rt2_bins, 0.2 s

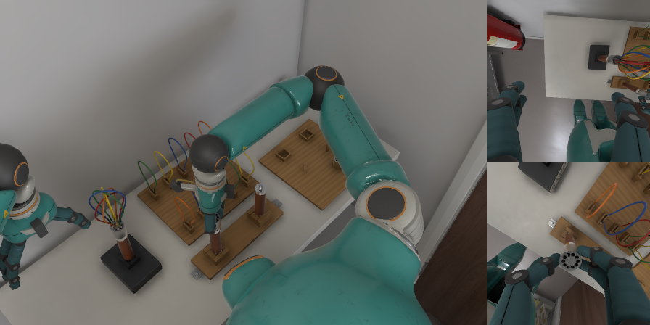R 351 -99 174, 0 1 -100, 62 -78 0, 21, tips 0 -19 145, 12 20 146, -12 19 146. L 430 209 352, 2 1 -100, 0 -100 -1, 126, tips 0 75 145, 12 -74 147, -12 -74 147. Base. Camera -105 275 1155, 42 -43 -80, -72 -70 0

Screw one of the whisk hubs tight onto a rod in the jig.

0 128 128 128 129 129 47 242 128 128 128 128 128 128 128 128 128 128 128 128 128 128 128 0 128 128 128 128 128 128 128 128 128 128 128 128
